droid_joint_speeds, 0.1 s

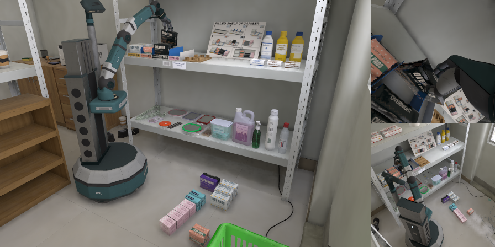R joints -49 25 36 75 -19, 458 457 1126, 23 -3 -97, 44 89 8, 19, tips 14 30 125, 21 64 126, 4 63 125. Torso joints 346. Base. Camera 683 -1653 1253, -4 92 -40, 100 4 -1

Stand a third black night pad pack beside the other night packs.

[0.00, 0.28, -0.43, 0.31, 0.07, 0.96, 0.000, 0.000, 0.000, 0.000, 0.000, 0.000, 0.000, 0.000, 0.000, 0.000, 0.000, 0.000, 0.00]
